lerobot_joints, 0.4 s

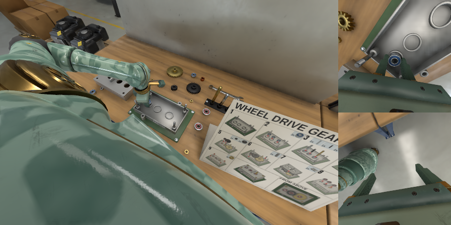R joints 169 38 108 132 30 10 -111, 120 -527 129, 0 -1 -100, 1 -100 1, 110. L joints 24 81 -48 135 80 -91 32, 300 354 48, 11 8 -99, -78 -62 -14, 33. Torso joints 369. Base. Head 40 60. Camera 106 43 539, 38 32 -87, 64 -77 0
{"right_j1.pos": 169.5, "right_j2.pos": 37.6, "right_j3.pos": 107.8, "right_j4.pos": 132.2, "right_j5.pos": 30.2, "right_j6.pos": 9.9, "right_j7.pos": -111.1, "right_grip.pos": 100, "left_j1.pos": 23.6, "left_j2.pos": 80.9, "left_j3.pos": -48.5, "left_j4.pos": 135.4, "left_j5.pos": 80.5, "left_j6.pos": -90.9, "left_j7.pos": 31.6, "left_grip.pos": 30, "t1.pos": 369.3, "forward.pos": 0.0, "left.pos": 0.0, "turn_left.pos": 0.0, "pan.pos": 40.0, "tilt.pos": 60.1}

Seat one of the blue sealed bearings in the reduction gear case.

{"right_j1.pos": 169.6, "right_j2.pos": 37.7, "right_j3.pos": 107.7, "right_j4.pos": 132.2, "right_j5.pos": 30.1, "right_j6.pos": 9.9, "right_j7.pos": -111.1, "right_grip.pos": 100, "left_j1.pos": 24.2, "left_j2.pos": 80.7, "left_j3.pos": -48.1, "left_j4.pos": 132.9, "left_j5.pos": 86.0, "left_j6.pos": -89.9, "left_j7.pos": 27.6, "left_grip.pos": 21, "t1.pos": 369.3, "forward.pos": 0.0, "left.pos": 0.0, "turn_left.pos": 0.0, "pan.pos": 40.0, "tilt.pos": 60.1}
